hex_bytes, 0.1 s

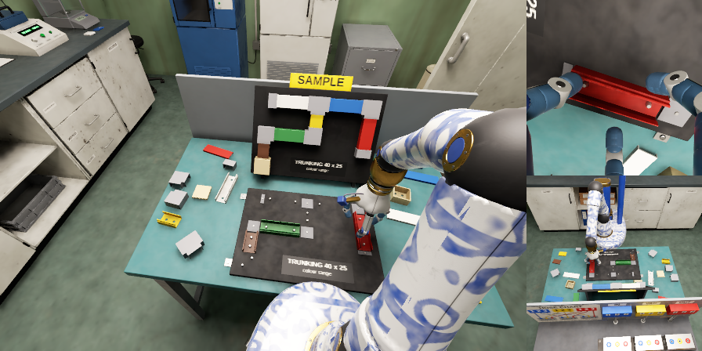R 288 617 350, -2 99 -10, 34 10 94, 64, tips 0 -40 147, 35 20 147, -35 20 146. Base. Camera 1552, 0 76 65, 100 0 0

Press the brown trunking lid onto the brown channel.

6E38387FD83C83E9778BA800800800800800800800800800800800800
